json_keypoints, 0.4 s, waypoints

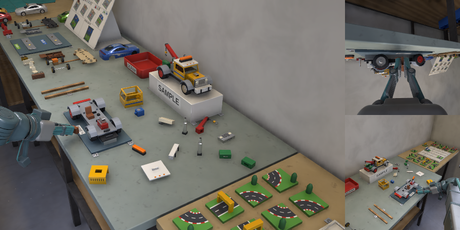R 502 -533 41, 71 46 -53, -53 85 2, 6. Base. Camera 386 -1425 620, 39 76 -53, 89 -45 1
{"arm": {"points": [416.9, -588.5, 105.1, 509.2, -544.3, 41.2, 495.6, -522.6, 41.7]}, "base": [0.0, 0.0, 0.000]}

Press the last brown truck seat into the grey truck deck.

{"arm": {"points": [500.9, -555.1, 231.4, 546.5, -525.7, 123.9, 538.4, -507.7, 127.2]}, "base": [0.0, 0.2, 0.000]}
